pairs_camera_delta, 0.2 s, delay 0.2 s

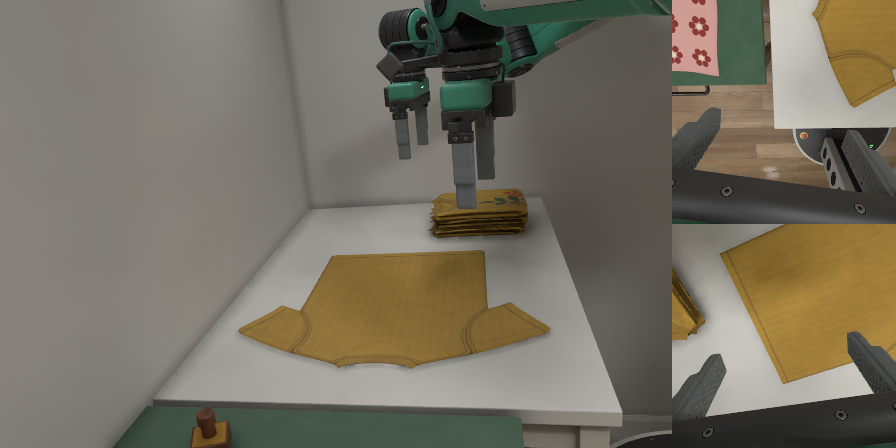R 148 -149 1122, 12 94 31, -39 33 -86, 110. L 165 -49 695, 12 94 31, 39 -33 86, 110. Base. Camera 1259, -12 -94 -31

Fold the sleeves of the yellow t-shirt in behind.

R: position x=+4 y=+27 z=+9 | L: position x=+3 y=+27 z=+8 | base forward=+0 left=+0 turn_left=+0.0
